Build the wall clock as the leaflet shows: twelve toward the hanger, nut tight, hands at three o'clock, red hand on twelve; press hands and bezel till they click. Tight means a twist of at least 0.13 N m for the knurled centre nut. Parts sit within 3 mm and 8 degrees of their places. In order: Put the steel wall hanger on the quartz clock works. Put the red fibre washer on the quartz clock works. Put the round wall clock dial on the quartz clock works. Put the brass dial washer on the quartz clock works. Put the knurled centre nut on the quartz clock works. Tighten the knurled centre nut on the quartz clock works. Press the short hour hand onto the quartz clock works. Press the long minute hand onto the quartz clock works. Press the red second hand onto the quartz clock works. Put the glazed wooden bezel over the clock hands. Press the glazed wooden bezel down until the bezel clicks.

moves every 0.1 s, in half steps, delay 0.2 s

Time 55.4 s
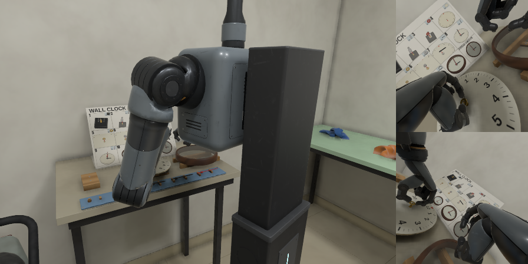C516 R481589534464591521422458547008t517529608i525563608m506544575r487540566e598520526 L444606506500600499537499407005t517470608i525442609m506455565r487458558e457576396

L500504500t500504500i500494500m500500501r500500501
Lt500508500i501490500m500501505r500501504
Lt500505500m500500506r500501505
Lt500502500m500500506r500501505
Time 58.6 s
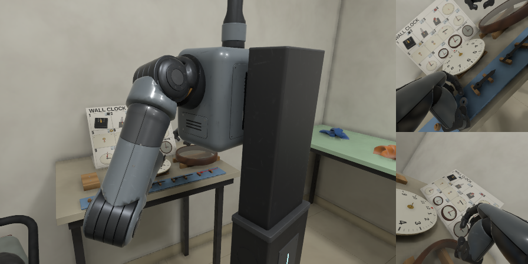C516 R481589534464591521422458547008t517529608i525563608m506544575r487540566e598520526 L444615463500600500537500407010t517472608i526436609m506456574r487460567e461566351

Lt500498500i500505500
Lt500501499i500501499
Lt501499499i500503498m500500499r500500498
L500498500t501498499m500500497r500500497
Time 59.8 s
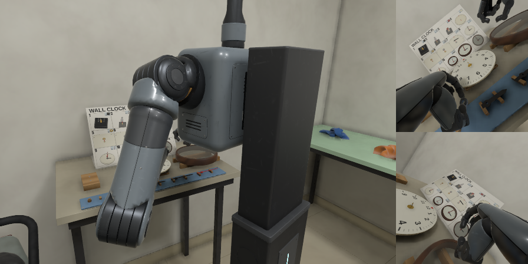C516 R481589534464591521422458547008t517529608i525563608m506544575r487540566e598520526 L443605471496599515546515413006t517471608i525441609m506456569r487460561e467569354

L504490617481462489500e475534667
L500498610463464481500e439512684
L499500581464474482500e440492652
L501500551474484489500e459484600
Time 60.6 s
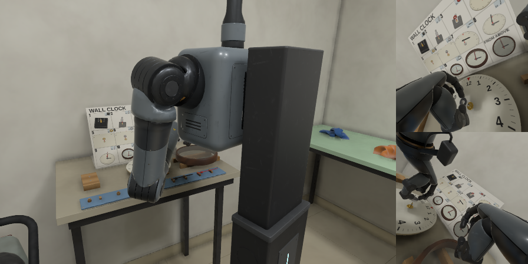C516 R481590535464591521422458547008t517529608i525563608m506544575r487540566e598520526 L444600506500600500579500438006t517471608i525441609m506456565r487459558e465576404

hold
hold
L500502500
L499506498e484498499
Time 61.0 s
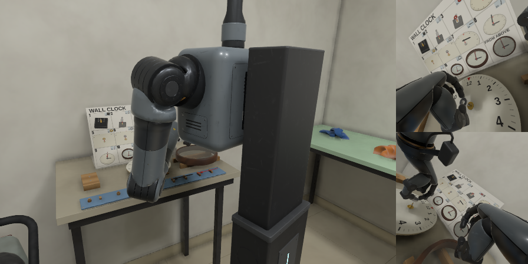C516 R481589534464591521422458547008t517529608i525563608m506544575r487540566e598520526 L444600506500600500579500438006t517471608i525441609m506456565r487459558e465576403

L497512499499500498500e476496497
L498516501e479496497
L500520500e482496496
L500520500e482496496
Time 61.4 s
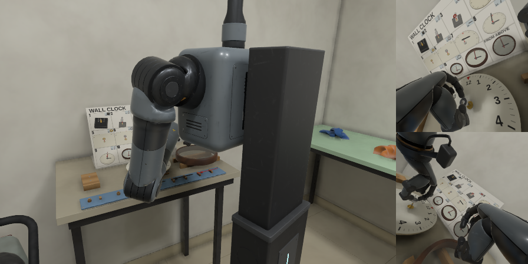C516 R481589534464591521422458547008t517529608i525563608m506544575r487540566e598520526 L444602506500600500579500438006t517471608i525441609m506456565r487459558e462576403

L500518500e482496496
L500516500e483496497
L500512500e483496497
Le484494499
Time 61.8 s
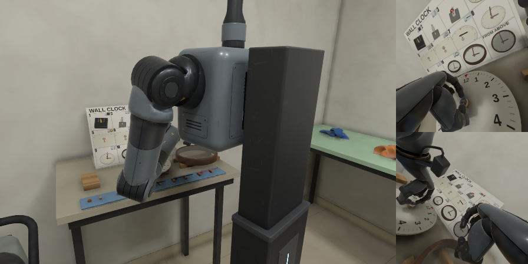C516 R481589534464591521422458547008t517529608i525563608m506544575r487540566e598520526 L444606506500600500579500438006t517471608i525441609m506456565r487459558e458575402

L499504498
hold
hold
L500504500498526501500t501494498i500506498r500499500
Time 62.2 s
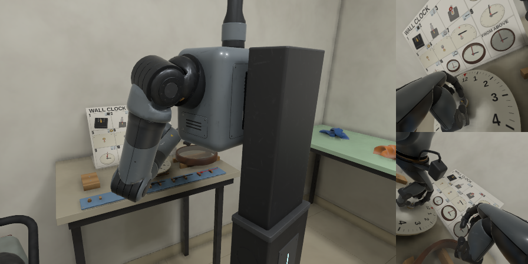C516 R481589534464591521422458547008t517529608i525563608m506544575r487540566e598520526 L444607506500600500579500438006t517471607i525441609m506456565r487459558e455574402

L501504502498554501500t501492497i499508497r500499499
L499504503500584500500m500499499
L499504503499608498500r500499499e406458465
L499506503499618498500
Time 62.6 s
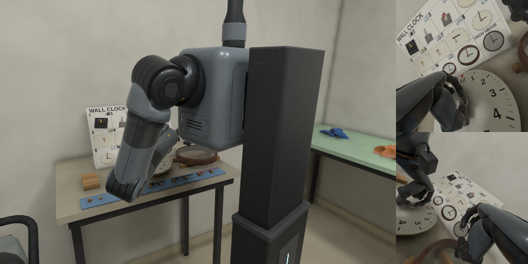C516 R481589534464591521422458547008t517529608i525563608m506544575r487540566e598520526 L444607506500600499566500425006t517470607i525441609m506456565r487458558e451573399

L502506504499620498500
L501504502499618498500
L501504502499616498500
L503504501499616498500
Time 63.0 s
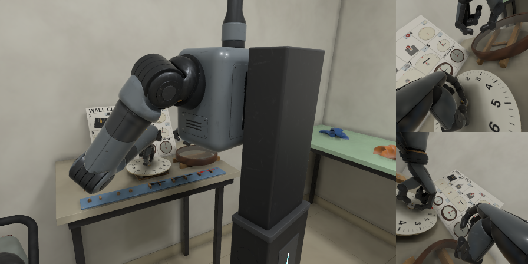C516 R481589534464591521422458547008t517529608i525563608m506544575r487540566e598520526 L444607507500600499489499401006t517471607i525441609m506455564r486457557e430561395

L503504501501616497500e487456585
L504504500501618497500
L504504498499620498500
L504504498499620498500
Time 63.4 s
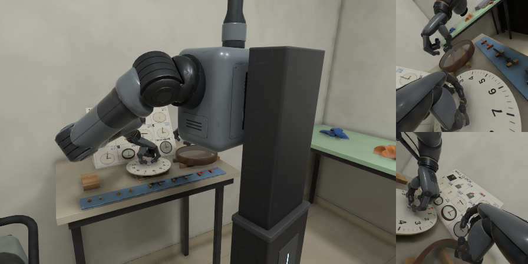C516 R481589534464591521422458547008t517529608i525563608m506544575r487540566e598520526 L445607507499600499418498443006t517471608i525441609m506455564r486457557e420547409

L503504496500620500500
L503504496500622500500
L504504495498622501500e563454593
L502504495498622501500e553444578
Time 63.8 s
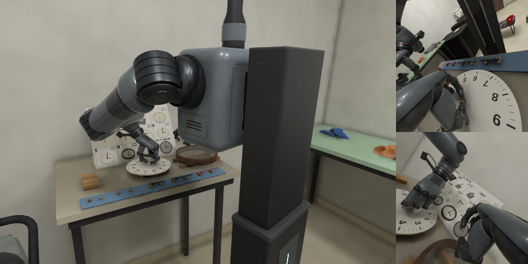C516 R481589534464591521422458547008t517529608i525563608m506544575r487540566e598520526 L446607507499600500404499527006t517471607i525441609m506455564r486457557e427540432

L501502493498620501500
L500502496498602501500e527472531
L500502496498574501500t501493497i499506497e513470520
L499500498500524500500t501497499i500503499
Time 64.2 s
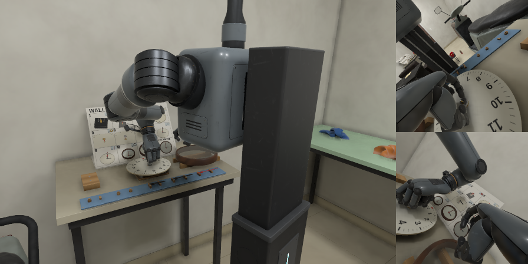C516 R481589534464591521422458547008t517529608i525563608m506544575r487540566e598520526 L446607506499600500460500592006t517471608i525441609m506455564r486457557e437530448

L500498500500472500500t500501500i500499500
L501498502500428500500
L502498504500398500500t500502500i500497500e470506477
L500500504500384500500t500503500i500497500
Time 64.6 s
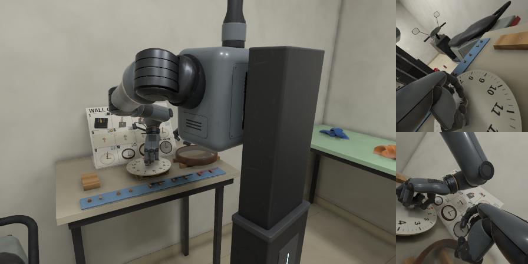C516 R481589534464591521422458547008t517529608i525563608m506544575r487540566e598520526 L446607506499600500480500598006t517471608i525441609m506455564r486457557e438527450

L496500506502380499500t500501500i500496500m500501503r500501503
L497500504502380499500t500499500m500500506r500502506e422512416
L495498503502380499500m500500506r500502507
L494498501502378499500m500500506r500501506e428504393
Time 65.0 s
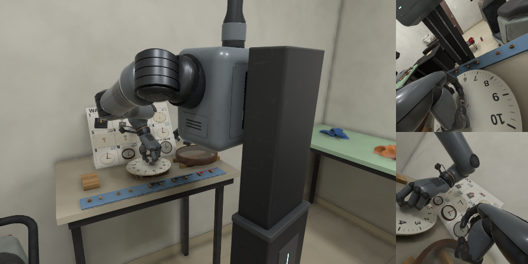C516 R481589534464591521422458547008t517529608i525563608m506544575r487540566e598520526 L446607507498600499415499553010t517473608i525438609m506455564r486457557e429529441

L496500500504380498500m500501505
L497500499504392498500m500501504r500500502
L497500499504404498500
L499500498502412499500r500500501e481502436
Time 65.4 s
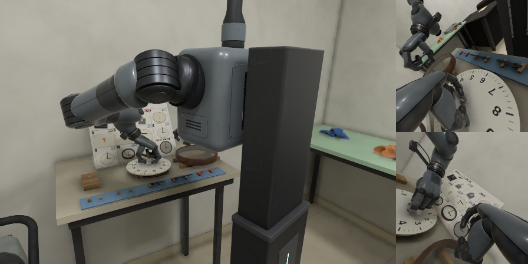C516 R481589534464591521422458547008t517529608i525563608m506544575r487540566e598520526 L444607507498600498406498467009t517472608i525436609m506456572r487459565e414530420

L501500497502416499500m500500501e495528437
L501500497504418498500
L501498497504416500500
L501498497503404501500
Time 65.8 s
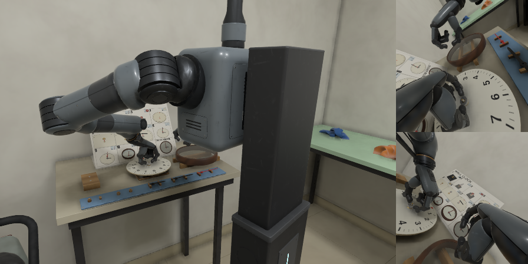C516 R481589534464591521422458547008t517529608i525563608m506544575r487540566e598520526 L444607507500600497447498415009t517472608i525436609m506456574r487459566e410532406

L501500497502392504500t501497500i500503500
L501498497502384504500t500495500i499505500
L501498497504384503500i499505500
L503498496502404504500t500497500i499505500
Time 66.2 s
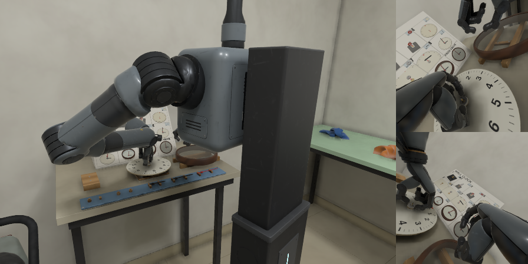C516 R481589534464591521422458547008t517529608i525563608m506544575r487540566e598520526 L443607506501600498514498401008t517471608i525437609m506456575r487459566e418548398

L503500496500434504500t501500499i500502499
L500500500499486503500t502497497i500504497m500500497r500500498
L500502500501538502500t502494496i499507495r500500497
L501500502500582500500m500500497e441454467
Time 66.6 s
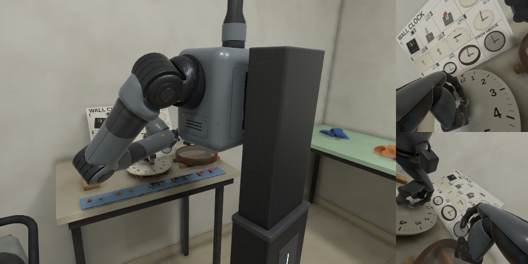C516 R481589534464591521422458547008t517529608i525563608m506544575r487540566e598520526 L444607506500600500574500433004t516469608i525440610m506456575r487459566e433562403

L502500504498606501500t501491497i499508496m500500497r500500497
L502500504500616500500m500500497r500500497
L504500503499616498500m500500497e429400509
L504500503501602497500t502492497m500500497r500500497
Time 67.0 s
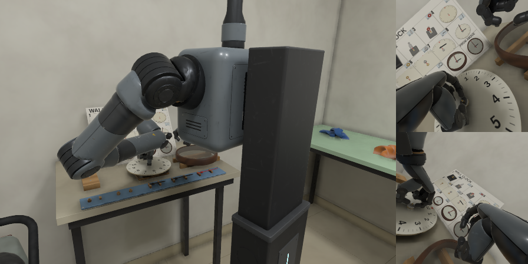C516 R481589534464591521422458547008t517529608i525563608m506544575r487540566e598520526 L444607506499600499533499406005t517470607i525441609m506456571r487459563e423554398

L503500501501588497500
L502500499500582500500m500500497r500499497
L502500499498580501500
L503500501498582501500m500500497r500499498
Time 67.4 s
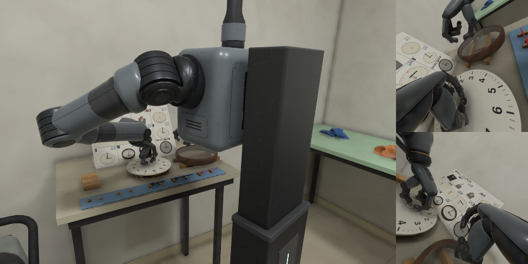C516 R481589534464591521422458547008t517529608i525563608m506544575r487540566e598520526 L444607507500600499459499409005t516469608i525440609m506456568r487459560e411534403

L504500500499588498500
L505500497499600498500
L505500497499614498500m500499499r500499499
L505500497497620499500
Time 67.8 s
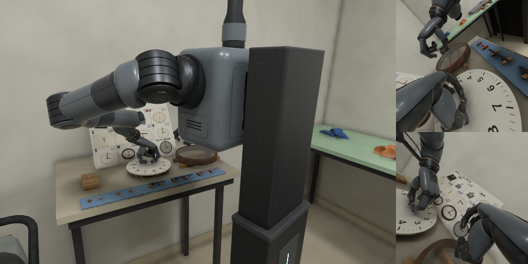C516 R481589534464591521422458547008t517529608i525563608m506544575r487540566e598520526 L445607508499600499414499449005t517469608i525440609m506456565r487458557e412529416

L504500495498620501500
L504500494500620500500e575486594
L503498492498620501500
L501498493499620503500
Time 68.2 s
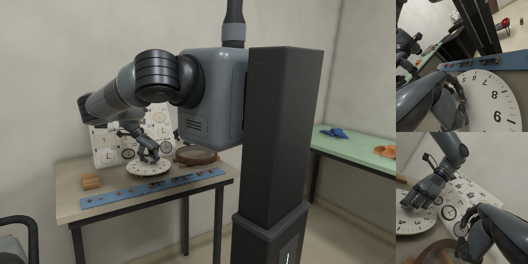C516 R481589534464591521422458547008t517529608i525563608m506544575r487540566e598520526 L446607507499600500405499532005t517469608i525440609m506455564r486457556e424530436

L499500494499616503500e549490540
L499500494498596501500
L497498495500566500500t502494497i500506497
L499498498500512500500t501498499i500502499
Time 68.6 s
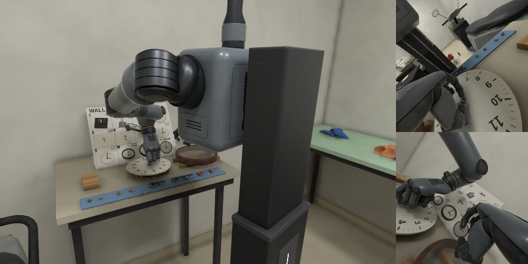C516 R481589535464591521422458547008t517529608i525563608m506544575r487540566e598520526 L446607506499600500464500593005t516470608i525441609m506455564r486457556e437527449

L500500500501460502500t500501500i500499500e496498500
L501500502501420502500i500498500
L498500505500392500500t500502500i500497500
L498500505501380497500t500503500i500497500
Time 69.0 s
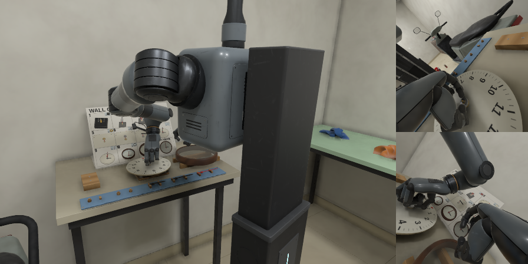C516 R481589534464591521422458547008t517529608i525563608m506544575r487540566e598520526 L446607506499600500478500598006t516471608i525441609m506455564r486457556e438527450

L497500504502378499500t500501500i500496500m500501504r500501503e426510430
L497500504502376499500i500497500m500501507r500502506
L497500504502376499500t501499500m500502507r500502507
L496498502503378496500t501499500m500500506r500501506e430504394
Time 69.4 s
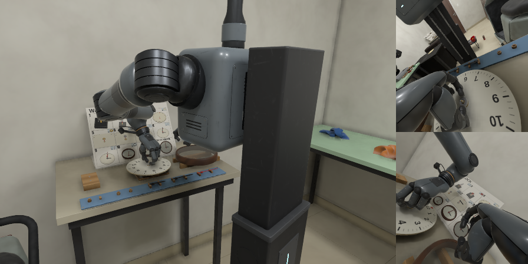C516 R481589534464591521422458547008t517529608i525563608m506544575r487540566e598520526 L446607507498600499413499550010t516473608i525437609m506455564r486457557e428529441

L496496502504380498500m500500505r500501505
L496498500504392498500
L497500499503406496500
L500498500503414496500e484508438
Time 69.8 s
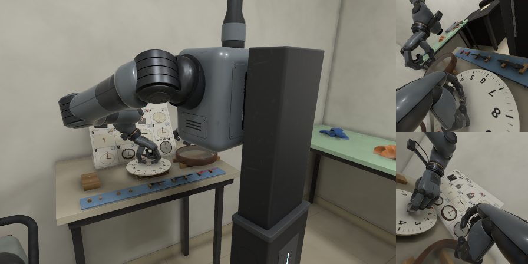C516 R481589534464591521422458547008t517529608i525563608m506544575r487540566e598520526 L444607507498600498407497464009t517472608i526436609m506457573r487460565e414529420

L502498499504416498500e499536440
L502498499504416498500
L501498497504412498500
L501498497504402500500
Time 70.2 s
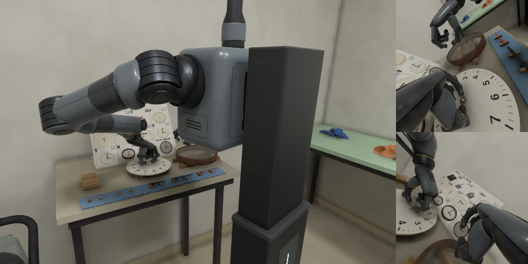C516 R481589534464591521422458547008t517529608i525563608m506544575r487540566e598520526 L444607507499600498448498415009t517472608i526436609m506457574r487460567e410531406

L501498497503390501500
L502496499503382501500
L501496497503384501500t500497500i500504500
L501498497504404503500t500496500i500505500
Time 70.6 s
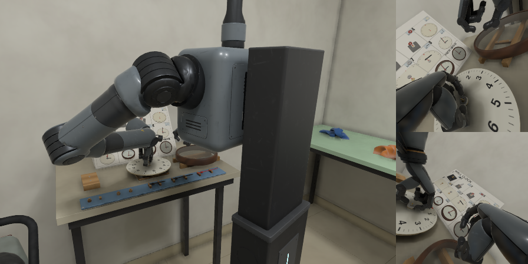C516 R481589534464591521422458547008t517529608i525563608m506544575r487540566e598520526 L443608506500600498516498401009t517472608i526436609m506457574r487460567e419549398

L502498499504432503500i500505500
L502498499501464502500t500502500i500506500
Lt501501499i500502499
Lt501497497i500504497m500500498r500499498
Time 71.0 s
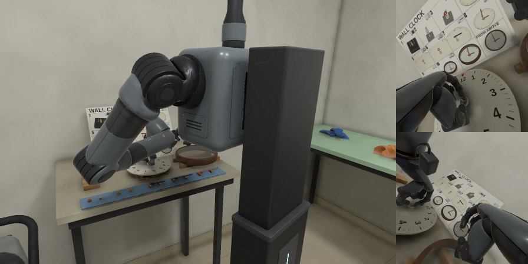C516 R481589534464591521422458547008t517529608i525563608m506544575r487540566e598520526 L444607506500600500575500434005t517469608i525439609m506457574r487460567e433562403

Lt501493497i500506495m500500497r500500497
L500500500502504499500t501494498i500506497
L500498500502526499500t501493498i500507497m500500497r500500497e475484486
L499500503500554500500m500500497r500500497
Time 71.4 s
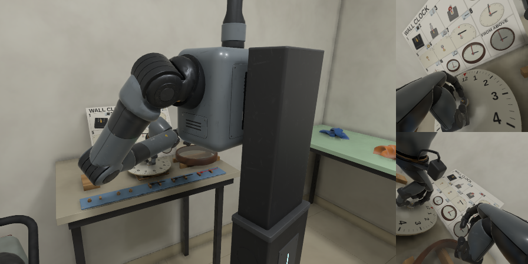C516 R481589534464591521422458547008t517529608i525563608m506544575r487540566e598520526 L444607506500600500579500438005t517470607i525440609m506457573r487459565e434563404

L500500504500586500500i499508496m500500497
L500500504499608498500t501492497m500500497r500500497e427430467
L502500504499616498500m500500497
L502500504499614498500m500500497r500499497
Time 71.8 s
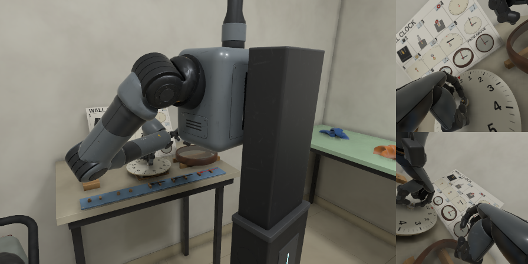C516 R481589534464591521422458547008t517529608i525563608m506544575r487540566e598520526 L444607506500600500550500414005t517470608i525440609m506457569r487460561e426557399

L504500503501602497500m500500497
L503500501501588497500
L503500501499580498500m500499498r500499498
L502500499500580500500
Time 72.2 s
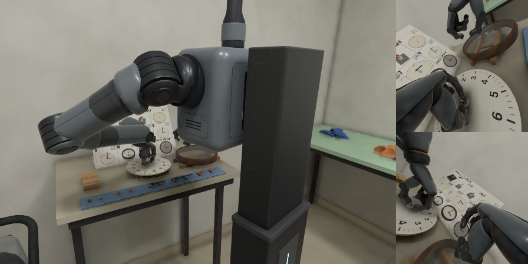C516 R481589534464591521422458547008t517529608i525563608m506544575r487540566e598520526 L444607507499600499471499404005t517470608i525440609m506456566r487459558e412538401

L502500499500582500500
L504500500499586498500
L504500498499600498500
L505500497499614498500
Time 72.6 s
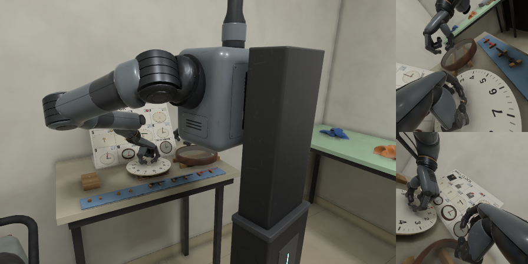C516 R481589534464591521422458547008t517529608i525563608m506544575r487540566e598520526 L444607508498600499422498437005t517470608i525440609m506456564r487458556e411528413

L505500497497622499500
L504500495498622501500e573492604
L504500494498620501500
L503500492498620501500
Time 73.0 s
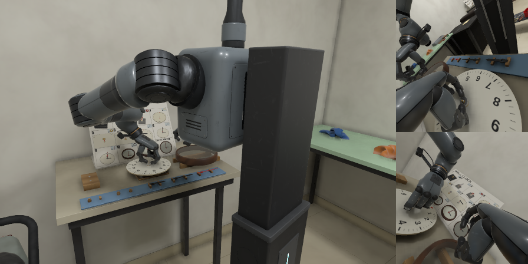C516 R481589534464591521422458547008t517529608i525563608m506544575r487540566e598520526 L446607507499600500401499512005t517470608i525440610m506456564r487458556e421530431

L501500493498620501500e566486559
L498498492498614501500
L497498495499592503500
L498500496499560503500t501494498i499506497r500499500
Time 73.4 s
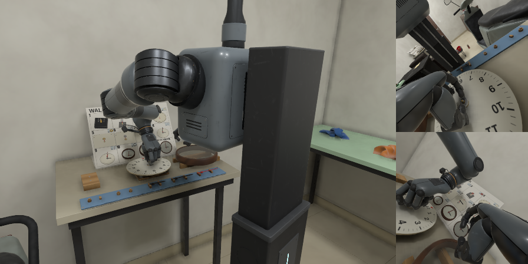C516 R481590534464591521422458547008t517529608i525563608m506544575r487540566e598520526 L446607506500600500447500585005t517470608i525440609m506456564r487458556e435528448

L499500498500508500500t501498499i500502499r500499500
L500500500500456500500t500501500i500499500r500501500e496500497
L499500503500414500500t500502500i500498500r500501500
L500500504500390500500t500502500i500497500
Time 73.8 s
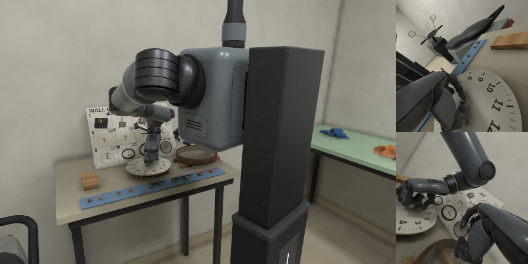C516 R481589534464591521422458547008t517529608i525563608m506544575r487540566e598520526 L446607506499600500488500599005t516470608i525441610m506456564r486457556e438527450

L500500504502380499500t500502500i500495500m500501503r500501503e441510449
L498500505502378499500t501500500m500500506r500501505
L497498504501378497500i500498500m500500506r500501508e422510412
L496498502501376497500m500500506
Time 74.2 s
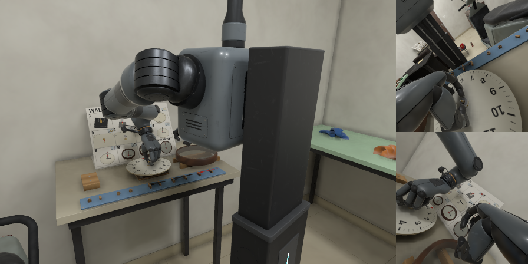C516 R481589534464591521422458547008t517529608i525563608m506544575r487540566e598520526 L446607507498600500425499566009t516472608i525438610m506456564r487459557e432528444

L495498503503376496500m500500505r500500505e429502392
L496498502503380496500m500500504
L497498499504394498500m500500503
L497498499504408498500r500500501
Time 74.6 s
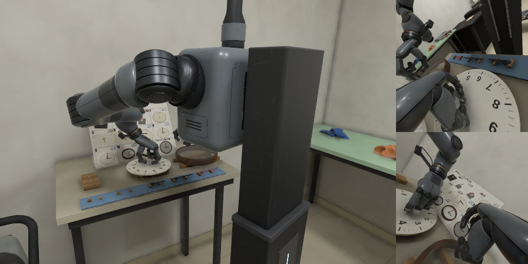C516 R481589534464591521422458547008t517529608i525563608m506544575r487540566e598520526 L445607507498600499402498483009t517472608i526436610m506456572r487460565e416530424

L500498500503416496500e484508438
L502500499503418496500e500540439
L502498499504418498500
L501498497504414498500
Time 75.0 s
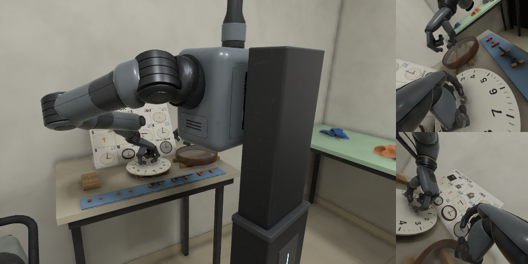C516 R481589534464591521422458547008t517529608i525563608m506544575r487540566e598520526 L444607507499600498436498423009t517472608i526436610m506456575r487460566e410529409

L501498497502402499500
L501500497503390501500t500497500i500504500
L501498497503382501500t500495500i500506500
L501498497503384501500t500496500
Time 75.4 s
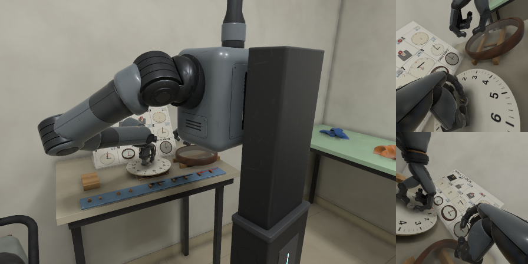C516 R481589534464591521422458547008t517529608i525563608m506544575r487540566e598520526 L443607506500600498495498400009t517472608i526436610m506456575r487460567e415544399

L501498497503404501500t500500499i500506499e565556534
L501500497501438502500i500502498
L500500500501490502500t502497497i500505496m500500497r500500498
L498500501500540500500t502493497i500507496r500500497
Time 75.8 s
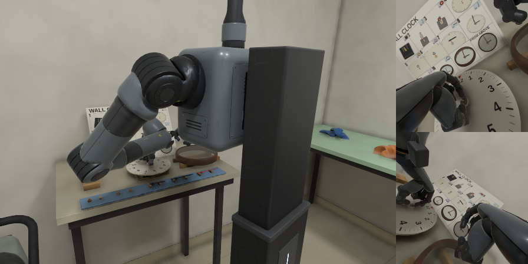C516 R481589534464591521422458547008t517529608i525563608m506544575r487540566e598520526 L444607506501600500568500427005t517470608i525440610m506456575r487460567e430560402

L499500503500584500500t502494498i500506497m500500497e441452467
L502500504500608500500m500500497r500500497
L503500505499616498500t500493497i499507496m500500497r500500497
L505500504499614498500m500500497e431398515
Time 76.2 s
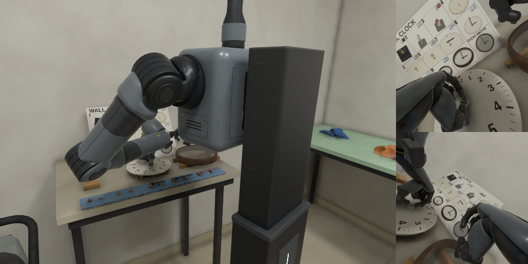C516 R481589534464591521422458547008t517529608i525563608m506544575r487540566e598520526 L443607506500600499550500414005t518470607i525441609m506456572r487460564e426557399

L504500503501600497500m500500497r500500497
L503500501501586497500m500500497
L502500499499580498500
L502500499499580498500m500500497r500499497
